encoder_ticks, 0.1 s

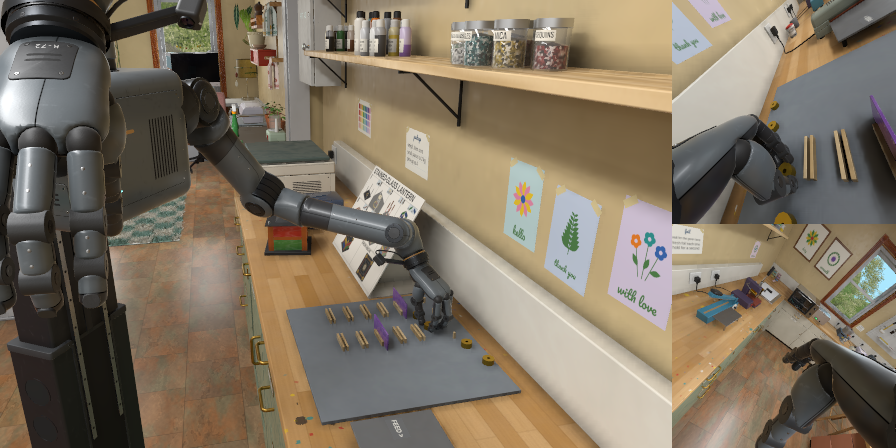R joints 62 114 -44 97 -100 91 -117, 479 -501 529, -1 0 -100, 50 -87 -1, 96, tips 17 -13 122, 29 106 123, 6 107 125, -18 107 121. L joints 11 35 -9 76 56 -51 -33, 575 377 25, 0 -1 -100, -89 46 0, 18, tips 16 -26 123, 24 -58 126, 6 -63 124, -13 -40 67. Torso joints 848. Base. Camera 741 -762 660, -31 89 -32, 94 33 0
2753,3342,1551,3156,907,3081,714,96,17,-13,122,29,106,123,6,107,125,-18,107,121,2168,2444,1944,2914,2682,1472,1678,18,16,-26,123,24,-58,126,6,-63,124,-13,-40,67,848,0,0,2048

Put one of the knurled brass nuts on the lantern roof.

2753,3341,1552,3155,906,3083,715,96,17,-13,122,29,106,124,6,107,125,-18,107,121,2168,2443,1943,2909,2681,1472,1676,0,19,-49,117,23,-45,120,6,-54,120,-13,-40,64,848,0,0,2048
